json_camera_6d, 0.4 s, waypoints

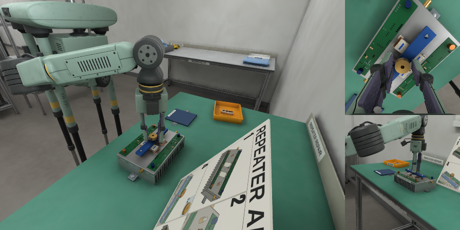R -62 61 505, -3 85 52, -99 6 -16, 32. Base. Camera 410, 3 -85 -52
{"arm": {"position": [-0.062, 0.061, 0.505], "rotation": [0.165, 0.522, -0.837, -0.986, 0.059, -0.157], "gripper": 0.032}, "base": [0.000, 0.000, 0.000]}

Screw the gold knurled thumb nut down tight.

{"arm": {"position": [-0.062, 0.060, 0.505], "rotation": [0.882, 0.273, -0.384, -0.469, 0.450, -0.759], "gripper": 0.032}, "base": [0.000, 0.000, 0.000]}
